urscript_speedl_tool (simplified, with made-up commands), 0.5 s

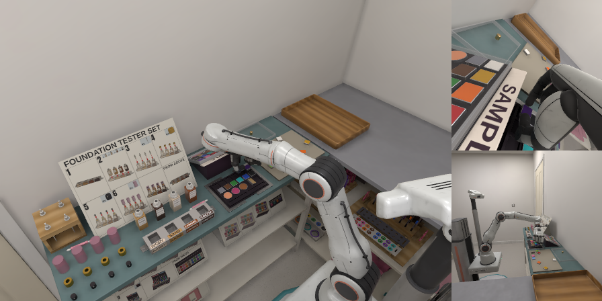R 96 907 929, 15 99 -2, 79 -11 60, 9, tips 25 45 154, 25 86 156, 9 64 89, -15 61 80, -31 59 73. Base. Camera 930, 0 66 75, 100 0 0

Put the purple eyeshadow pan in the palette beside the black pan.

speedl(in_tool([0.003, -0.005, 0.011, 0.00, 0.00, 0.00]), a=5)
rq_move(255)
set_thumb([0.000, 0.000, 0.000])
set_index([0.000, 0.000, 0.000])
set_middle([0.000, 0.000, 0.000])
set_ring([0.000, 0.000, 0.000])
set_little([0.000, 0.000, 0.000])
set_base([0.000, 0.000, 0.000])
